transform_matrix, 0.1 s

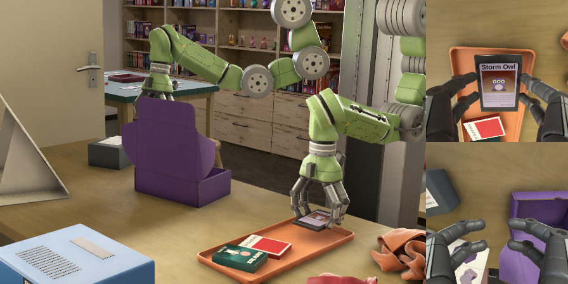R 429 -412 932, 20 6 -98, -30 95 0, 30, tips 18 -23 130, 18 23 130, -18 23 131, -18 -23 130. L 359 199 813, 0 0 -100, -11 99 0, 67, tips 19 44 146, 18 -40 146, -18 -37 146, -18 45 146. Base. Camera 1305 1013 1283, -60 -77 -24, -79 61 2
right matrix: -0.934 -0.300 0.197 0.429 -0.293 0.954 0.064 -0.412 -0.207 0.002 -0.978 0.932; gripper: 0.030; thumb: 0.018 -0.023 0.130; index: 0.018 0.023 0.130; middle: -0.018 0.023 0.131; ring: -0.018 -0.023 0.130
left matrix: -0.994 -0.111 0.005 0.359 -0.111 0.994 -0.003 0.199 -0.004 -0.003 -1.000 0.813; gripper: 0.067; thumb: 0.019 0.044 0.146; index: 0.018 -0.040 0.146; middle: -0.018 -0.037 0.146; ring: -0.018 0.045 0.146
base: 0.000 0.000 0.000

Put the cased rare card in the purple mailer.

right matrix: -0.933 -0.300 0.197 0.428 -0.293 0.954 0.064 -0.412 -0.207 0.003 -0.978 0.932; ring: -0.018 -0.024 0.130
left matrix: -0.993 -0.115 0.002 0.361 -0.115 0.993 -0.002 0.186 -0.002 -0.003 -1.000 0.845; gripper: 0.053; thumb: 0.019 0.034 0.145; index: 0.018 -0.030 0.145; middle: -0.018 -0.019 0.143; ring: -0.018 0.029 0.145
